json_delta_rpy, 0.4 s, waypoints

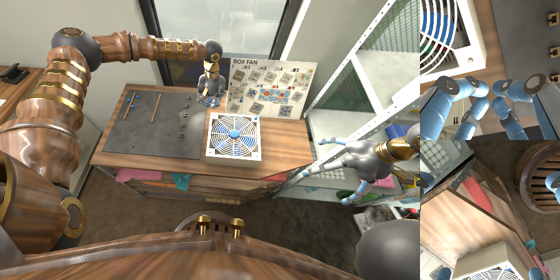R 366 -420 213, 9 15 -99, -25 96 12, 195, tips 0 -110 179, 109 0 179, 0 109 179, -109 0 179. L 711 57 132, 0 0 -100, -51 86 0, 16, tips 0 19 177, 16 0 176, 0 -16 176, -17 0 176. Base. Head 6 60. Camera 102 4 821, 49 5 -87, 10 -100 0

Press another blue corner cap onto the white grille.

{"right": {"position": {"x": 0.2, "y": 0.4, "z": 0.1}, "rotation": {"roll": 0.1, "pitch": 0.1, "yaw": -0.5}, "thumb": {"thumb_x": 0.0, "thumb_y": 0.1, "thumb_z": 0.0}, "index": {"index_x": -0.1, "index_y": 0.0, "index_z": 0.0}, "middle": {"middle_x": 0.0, "middle_y": -0.1, "middle_z": 0.0}, "ring": {"ring_x": 0.1, "ring_y": 0.0, "ring_z": 0.0}}, "left": {"position": {"x": 28.2, "y": 123.3, "z": -11.7}, "rotation": {"roll": 0.3, "pitch": 0.0, "yaw": 0.2}, "grip": 0.13, "thumb": {"thumb_x": 0.0, "thumb_y": 2.5, "thumb_z": 2.0}, "index": {"index_x": 5.4, "index_y": 0.0, "index_z": 2.8}, "middle": {"middle_x": 0.0, "middle_y": -6.1, "middle_z": 2.7}, "ring": {"ring_x": -4.5, "ring_y": 0.0, "ring_z": 2.8}}, "base": {"forward": 0.1, "left": -0.3, "turn_left": 0.0}, "head": {"pan": -0.1, "tilt": 0.0}}
